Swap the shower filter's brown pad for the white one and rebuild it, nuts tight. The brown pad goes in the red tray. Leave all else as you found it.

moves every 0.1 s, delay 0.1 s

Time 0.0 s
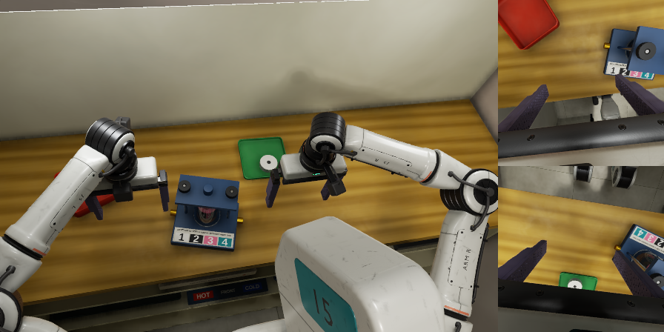C558 R550706357500600500402500480128e622651338 L457702343500600500598500520128e425648276

hold
R500498500 L500497500
R500491500e500491500 L500491500e500491500
R500483500e500482500 L500483500e500482500
R500477500e500478500 L500477500e500478500
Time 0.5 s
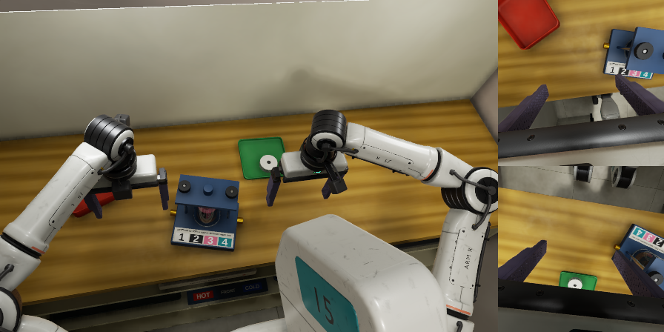C558 R550702357500600500402500480128e622647338 L457698343500600500598500520128e425644276

R500474500e499477499 L500474500e501478500
R500476500e499479499 L500477500e501479500
R500481500e500481500 L500481500e500481500
R500482500e500481501 L500482500e500481500
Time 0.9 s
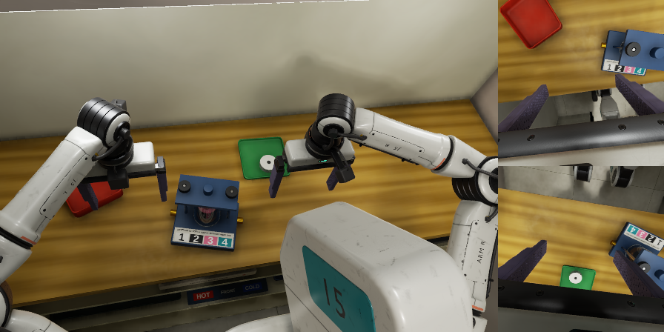C558 R550691357500600500402500480128e622638338 L457688343500600500598500520128e425635276

R500481500e500480500 L500480500e500480500
R500483500e501481501 L500483500e499481500
R500490500e501485501 L500490500e498485500
Re501494501 L500497500
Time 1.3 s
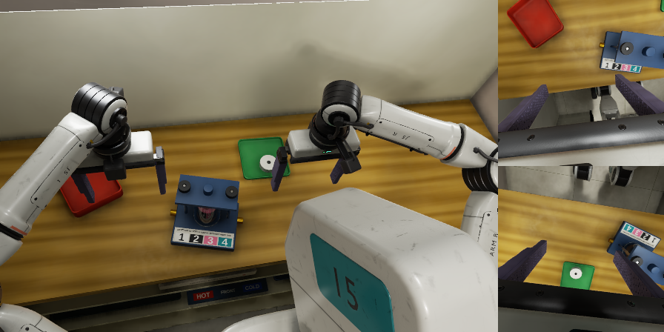C558 R550684357500600500402500480128e622630338 L457681343500600500598500520128e425627276

hold
hold
hold
hold
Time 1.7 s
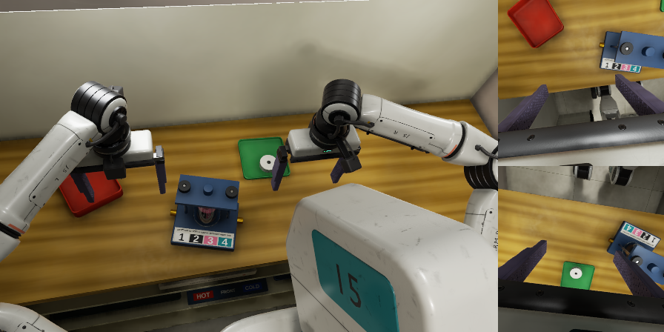C558 R550685357500600500402500480128e622630338 L457681343500600500598500520128e425627276

R497500500500510500460 L494504503500499500460
R494501500500521500460 L487508506500499500460
R490502500500534500460 L479514509500498500460
R487502500500544500500e488489496 L474517512500497500460
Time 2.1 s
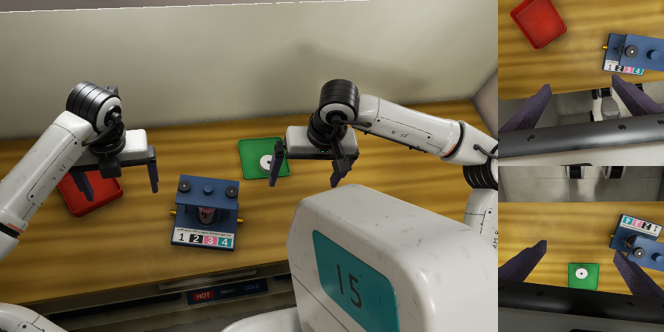C558 R548685357500600500401500510121e620629338 L452684345500600500598500522094e424629277

R485503500500549500460e486487495 L472518513500497500460
R485503500501552500460e485488495 L474517512500498500460
R485503499501553500460e485489495 L480513509500498500500
R485503500500553500500e485488494 L486509506
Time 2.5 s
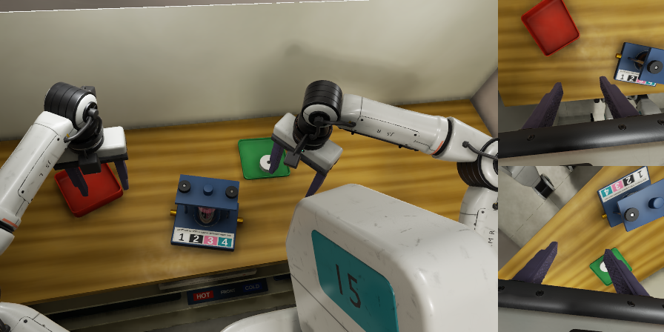C558 R541687357501600501436500577088e613623336 L441692351501600499597499525049e422633279

R485503500500553501500 L492504503501499501500
R484503500501553501500 L497501501
R485503499501553500500
R485503499500553500500e481489491
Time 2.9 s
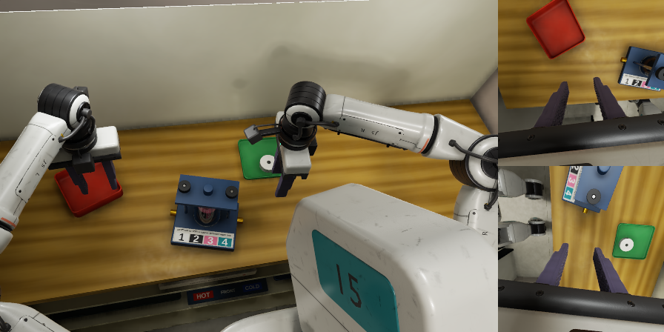C558 R535688358501600500510499599048e605619333 L439693352500600500597500526048e422634279

R484503500500553501500e481488489
R484502500501553500500
R485503499501553500500
R485503499500553500500
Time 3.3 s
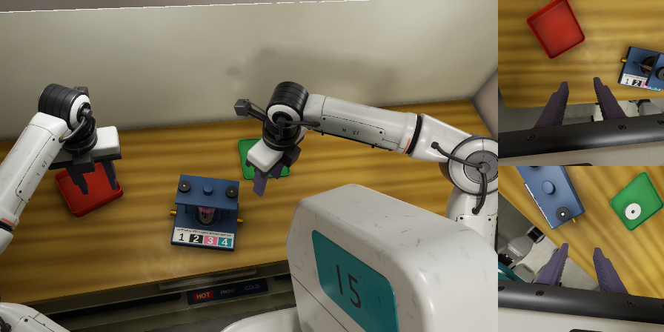C558 R528689357501600500578499562048e596614329 L439693352500600500597500526048e422634279

R485503500500553500500
R485503500501553500500e479492487
R485503500501553500500e478492486
R484503500501553500500e479496489
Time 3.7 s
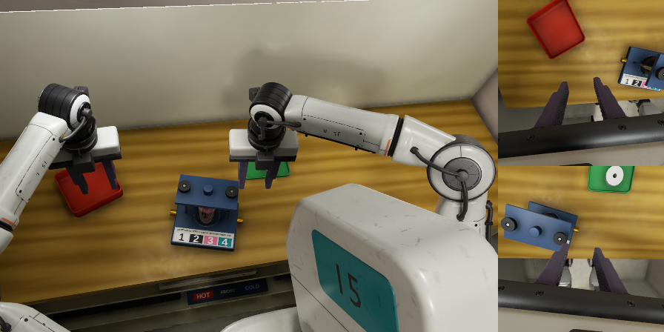C558 R521691358501600500599499487048e587612324 L439693352500600500597500526048e422634279

R484503500500553500500e484502496
R485504500500553500500e488507501
R486504499501550500500e490509504
R486503499501546500500e491508503
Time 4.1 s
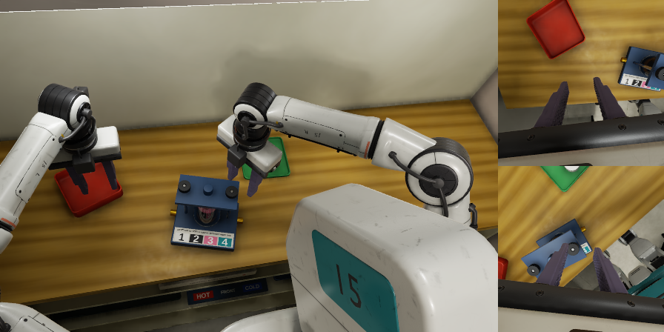C558 R514692358500600500561499421048e580614324 L439693352500600500597500526048e422634279

R489502500500537500500e493507503
R493501500500525500500
R497501500500513500500
R499500500
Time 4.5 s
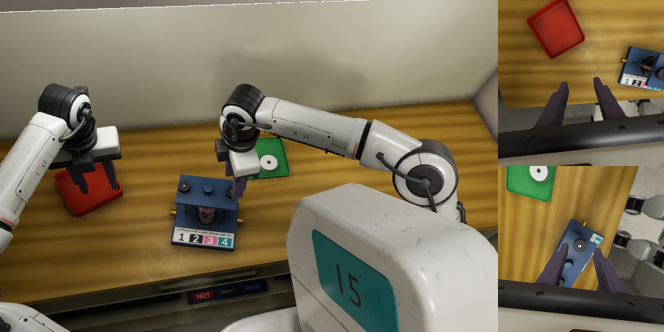C558 R511693358500600500525499403048e577616325 L439693352500600500597500526048e422634279

hold
hold
R500501500500503500500
R500503500500506500500
R500506500500509500500
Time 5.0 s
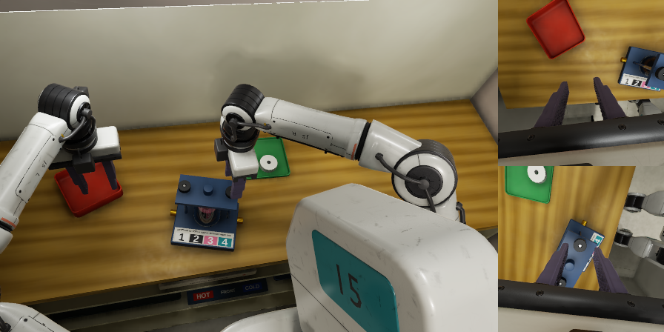C558 R511693358500600500521500402048e577616324 L439693352500600500597500526048e422634279

R500507500500513500500
R500508500500515500500
R499509501500515500500
R500509501500515500500
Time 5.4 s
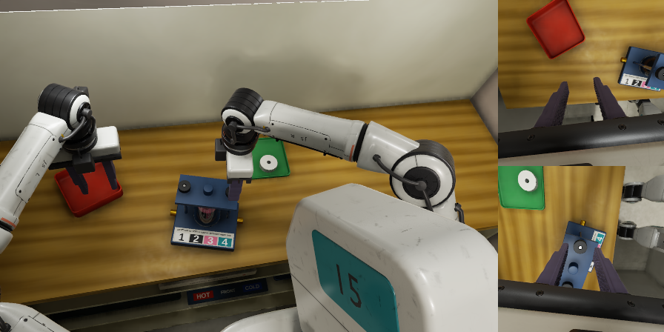C558 R511696358500600499502499400048e576616324 L439693352500600500597500526048e422634279

R500509500500515500500
R500508500501513500500
R500508500501509500500
R499509500500505501500
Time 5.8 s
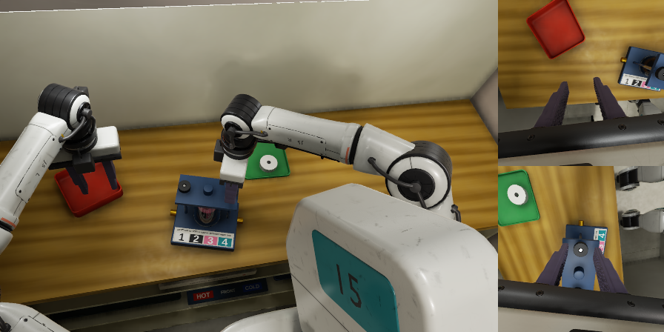C558 R511700358500600500481500402048e575615323 L439693352500600500597500526048e422634279

R500511500
R500508500
hold
R500500500
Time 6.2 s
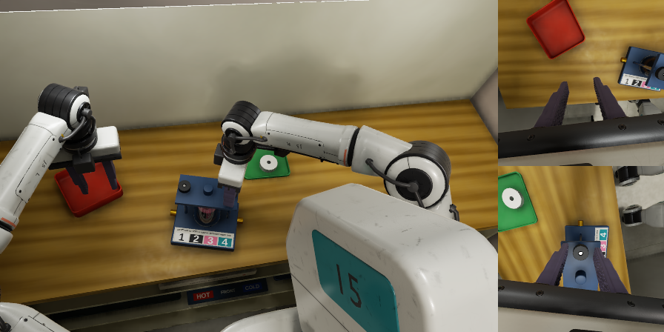C558 R511704358499600500478500402048e575616324 L439693352500600500597500526048e422634279

R500500500500500500460
R500500500500500500460
R500500500500500500460
hold
R500500500500500500460
R500500500500500500473
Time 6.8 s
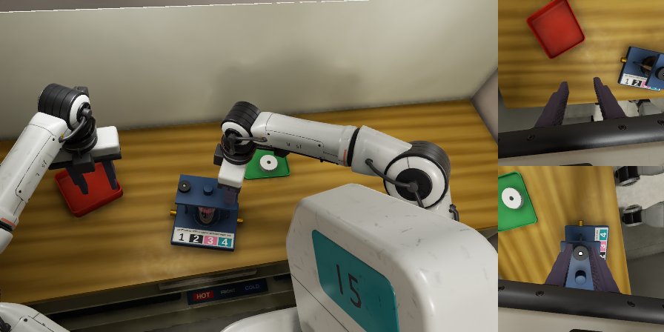C558 R511704358499600500478500402027e575616324 L439693352500600500597500526048e422634279

hold
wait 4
R500500500500477500500
R500500500500457500500
R500500500500468500500
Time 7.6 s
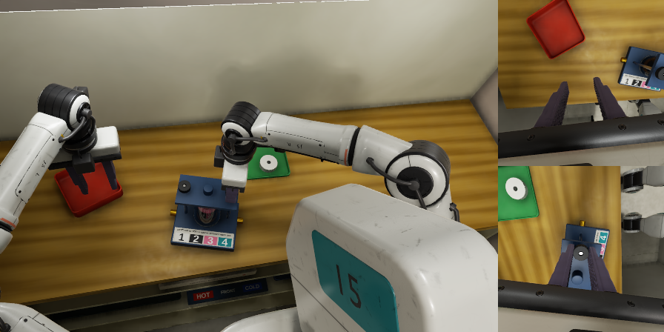C558 R511704358499600500510500400027e577618326 L439693352500600500597500526048e422634279

R500500500500488500500
hold
hold
R500500500500477500500
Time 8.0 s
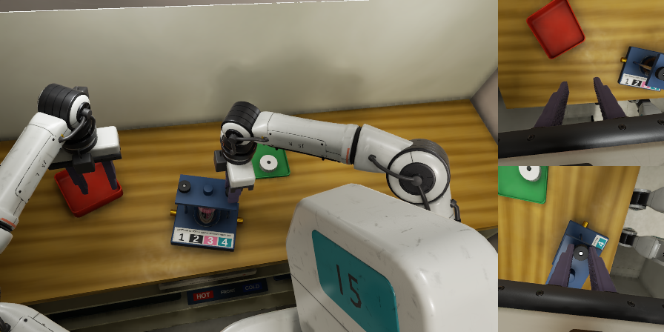C558 R511704358499600500521500402027e577618327 L439693352500600500597500526048e422634279

R500500500500454500500
R500500500500446500500
R500499500500445500500
R500499500499444500500
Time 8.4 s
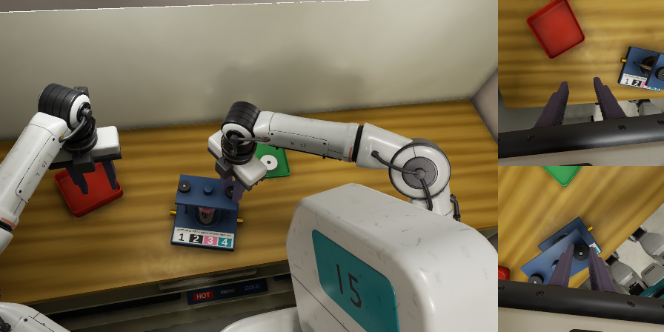C558 R511704358500600500582500443027e580623332 L439693352500600500597500526048e422634279

R500499500499444500500
R500499500500445500500e502509507
R500499500500445500500
R500499500500444500500
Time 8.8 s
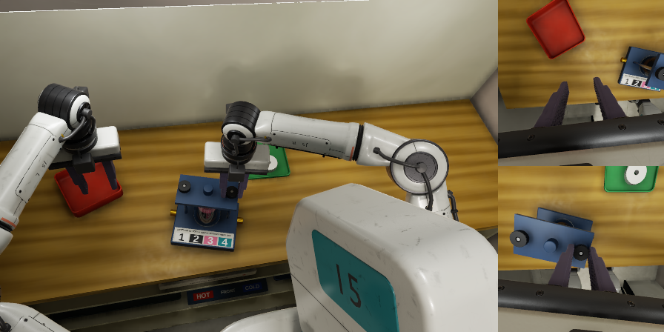C558 R511704358500600500597500522027e582627335 L439693352500600500597500526048e422634279

R500499500500444500500
R500499500500445500500
R500499500500445500500
R500499500500444500500e500507504
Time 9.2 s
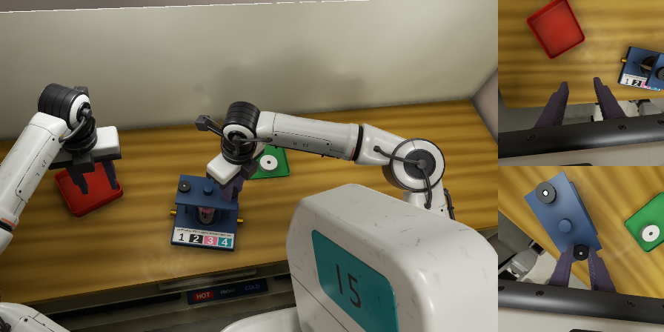C558 R511704358500600500549500587027e583632338 L439693352500600500597500526048e422634279

R500499500500444500500
R500499500500444500500
R500499500500445500500
R499499500500445500500
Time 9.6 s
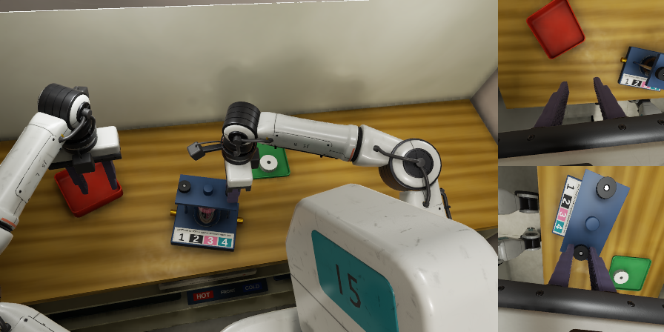C558 R511703358500600500468500595027e584636340 L439693352500600500597500526048e422634279

R499499500500444500500
R499499500500444500500e500505502
R500499500500444500500
R500499500500444500500
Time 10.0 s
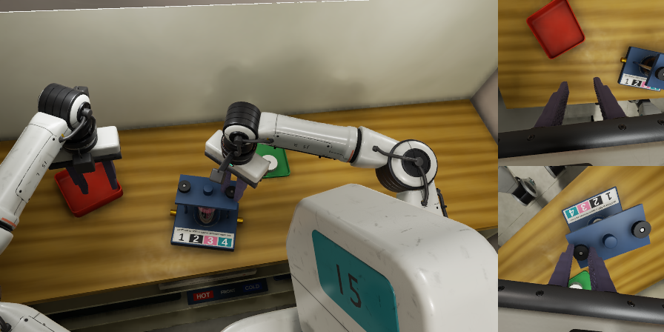C558 R511703358500600500408499539027e584639342 L439693352500600500597500526048e422634279

R499499500500445500500
R499499500500445500500
R499499500500444500500
R500499500500444500500
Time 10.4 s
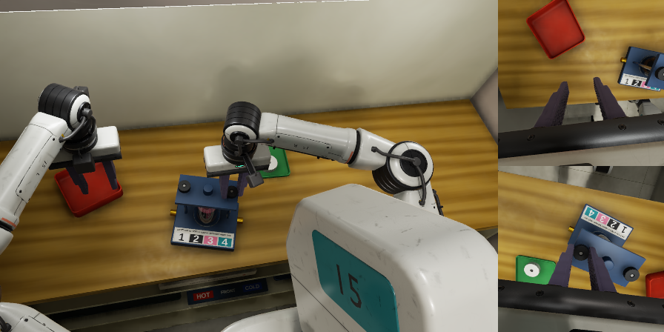C558 R511703358499600500409500458027e584643343 L439693352500600500597500526048e422634279

R500499500500448500510
R500499500500468500509
R500499500500489500500
R500499500500498500500
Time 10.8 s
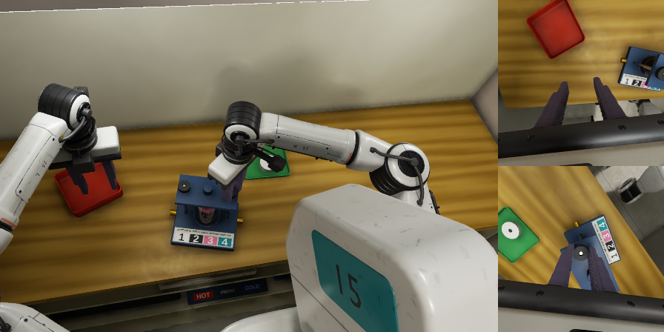C558 R511703358499600500440500420037e584645344 L439693352500600500597500526048e422634279

hold
hold
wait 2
R500500499500523500500e499495499
R500500500500547500500
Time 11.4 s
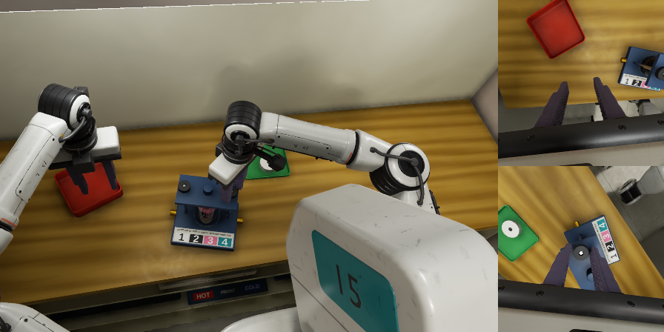C558 R511703358499600500430500428036e584644343 L439693352500600500597500526048e422634279

R500500500500555500500
R500501500500555500500
R500500500500556500500e499492497
R500500500500556500500
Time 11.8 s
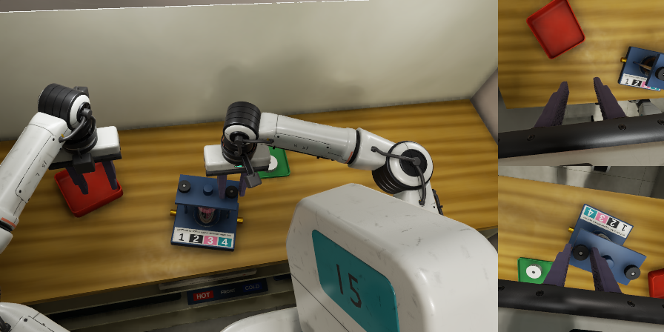C558 R511703358500600500400500503036e584641342 L439693352500600500597500526048e422634279

R500500500500556500500
R500500500500556500500e499491496
R500500500500555500500
R500500500500555501500
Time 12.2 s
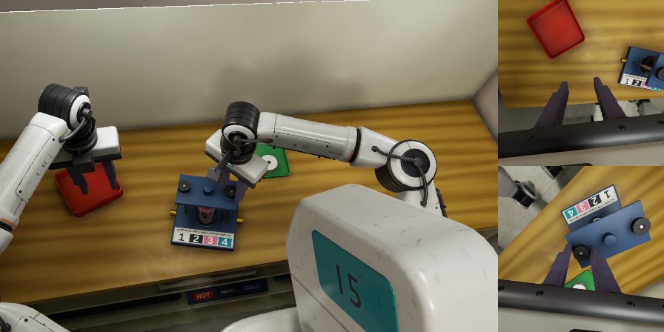C558 R511703358500600500436500576036e584637341 L439693352500600500597500526048e422634279

R500500500500556501500
R500500501500556500500
R500500500500555500500e497489495
R500500500500555500500
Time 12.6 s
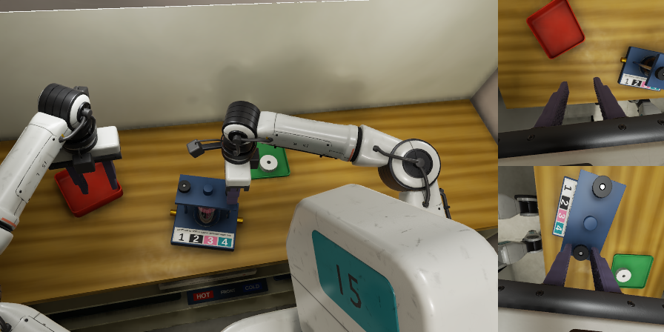C558 R511703358500600500514500599036e583634339 L439693352500600500597500526048e422634279

R500500500500556500500
R500500500500556500500
R500500500501555500500
R500500499500555500500e496488492
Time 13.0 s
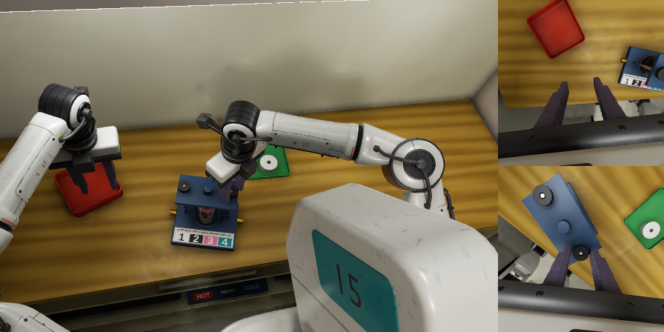C558 R511703358500600500583500556036e583630337 L439693352500600500597500526048e422634279

R500500500500556500500
R500500500500556500500
R500500500500555500500
R500500500500555500500
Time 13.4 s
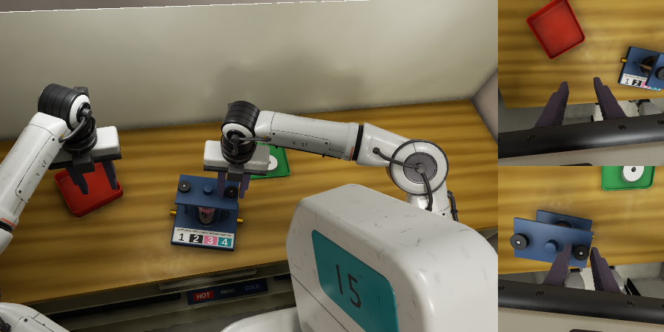C558 R511703358500600500597500476036e581625334 L439693352500600500597500526048e422634279

R500500500500556500500
R500500500500556499500e493488488
R500500500500555499500
R500500500500555500500
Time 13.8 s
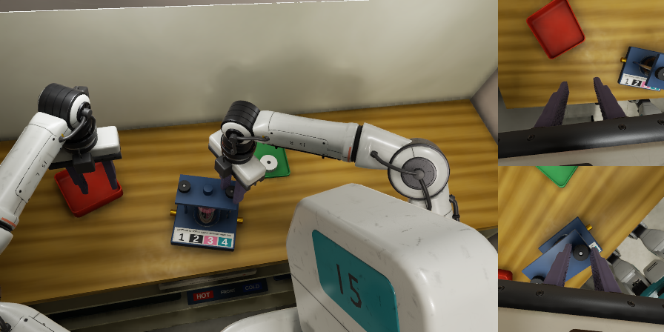C558 R511703358500600500547500412036e578620329 L439693352500600500597500526048e422634279

R500500500500556500500
R500500500501552500500
R500500500500532500500
R500500499500511500500
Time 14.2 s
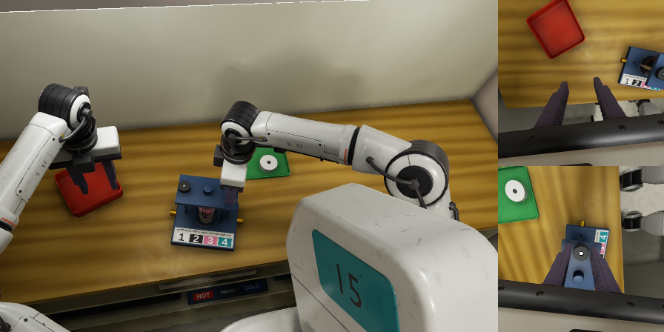C558 R511704358500600500480500402036e575617325 L439693352500600500597500526048e422634279

hold
R500500500500500500464
hold
hold
hold
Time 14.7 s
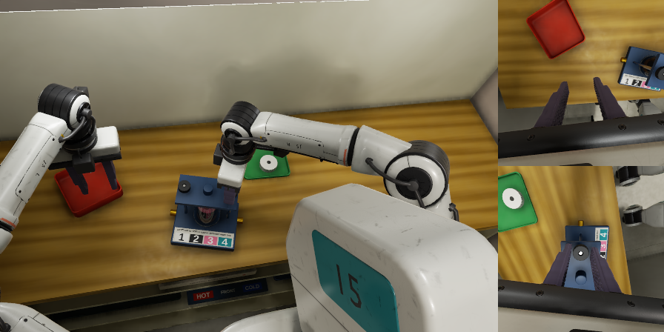C558 R511704358500600500478500402027e575617325 L439693352500600500597500526048e422634279

hold
hold
R500500500500496500500
R500500500500476500500
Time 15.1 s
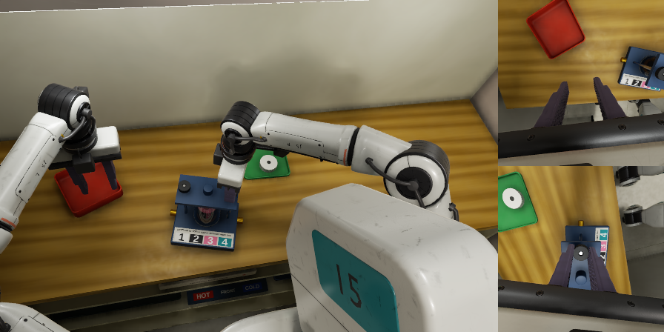C558 R511704358500600500481500402026e575617325 L439693352500600500597500526048e422634279

R500500500500456500500
R500500500500447500500
R500500500500445500500
R500500500500444500500
